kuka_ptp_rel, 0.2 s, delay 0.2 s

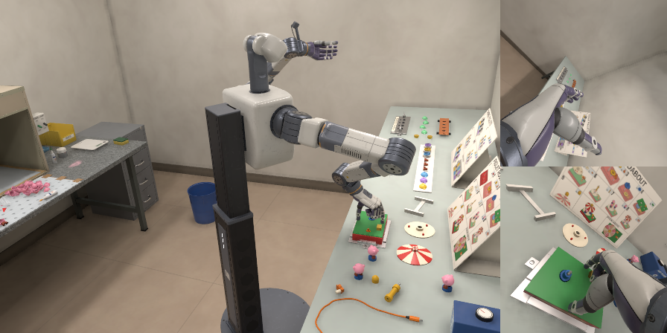R joints 75 56 -130 131 -159 90 -33, 352 -297 60, 1 0 -100, 65 -76 0, 54, tips 15 0 125, 15 93 126, 6 44 74, -10 40 66, -21 39 59. L joints 87 49 -44 130 -140 96 -15, 540 184 662, 82 -57 3, -54 -76 36, 96, tips 15 12 123, 21 -106 124, 4 -106 125, -13 -107 122, -28 -104 102. Torso joints 792. Base. Camera -666 -1398 990, 38 82 -42, 89 -45 -8

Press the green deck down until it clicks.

R: PTP_REL {A1 -0.66, A2 -0.36, A3 -0.09, A4 -1.16, A5 -0.37, A6 -0.83, A7 0.17}
R: GRIP(54.7)
L: PTP_REL {A1 0.01, A2 -0.29, A3 -0.25, A4 -0.31, A5 -0.25, A6 -0.06, A7 -0.07}
